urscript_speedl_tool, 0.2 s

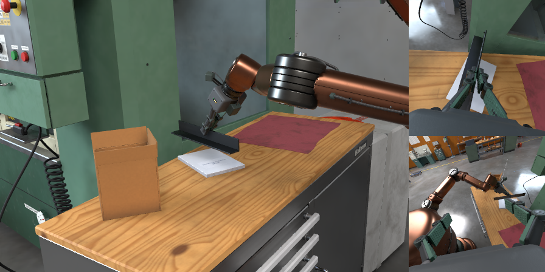R 465 45 1443, -63 47 -63, -72 -3 70, 138. L -9 416 1379, -41 76 50, 77 0 64, 4. Camera 539, -1 30 95, 100 4 0

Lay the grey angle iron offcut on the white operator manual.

speedl(in_tool([0.000, 0.000, 0.000, 0.00, 0.00, 0.00]), a=5) # right
rq_move(0) # right
speedl(in_tool([-0.092, 0.068, 0.119, -0.05, 0.01, 0.05]), a=5) # left
rq_move(255) # left
